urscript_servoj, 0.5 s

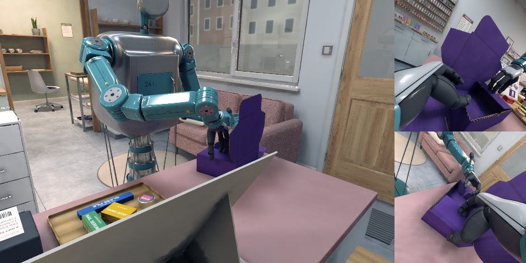R joints 64 18 -49 64 83 -83 -66, 540 -82 888, 0 0 -100, -14 99 0, 58, tips 15 11 124, 21 83 125, 5 83 126. L joints 10 17 -8 91 94 -39 -3, 507 110 871, 11 -96 -24, -99 -9 -11, 38, tips 18 -25 123, 21 -74 125, 5 -83 124. Torso joints 306. Base. Camera 1012 -741 1223, -62 72 -31, 76 65 2
servoj([1.1186, 0.3055, -0.8606, 1.1138, 1.4401, -1.4499, -1.1546]) # right
rq_move(102) # right
set_thumb([0.015, 0.011, 0.124]) # right
set_index([0.021, 0.083, 0.125]) # right
set_middle([0.005, 0.083, 0.126]) # right
servoj([0.1677, 0.2950, -0.1476, 1.5852, 1.6493, -0.6729, -0.0592]) # left
rq_move(153) # left
set_thumb([0.018, -0.025, 0.123]) # left
set_index([0.021, -0.074, 0.125]) # left
set_middle([0.005, -0.083, 0.124]) # left
set_torso([0.306])
set_base([0.000, 0.000, 0.0000])

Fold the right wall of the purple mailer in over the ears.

servoj([1.1154, 0.2808, -0.9068, 1.0311, 1.4541, -1.3931, -1.2125]) # right
rq_move(144) # right
set_thumb([0.015, 0.018, 0.124]) # right
set_index([0.021, 0.074, 0.125]) # right
set_middle([0.004, 0.074, 0.125]) # right
servoj([0.1705, 0.2840, -0.1417, 1.5586, 1.6668, -0.6823, -0.0909]) # left
rq_move(93) # left
set_thumb([0.015, -0.010, 0.125]) # left
set_index([0.021, -0.086, 0.126]) # left
set_middle([0.004, -0.087, 0.125]) # left
set_base([0.000, 0.000, -0.0002])
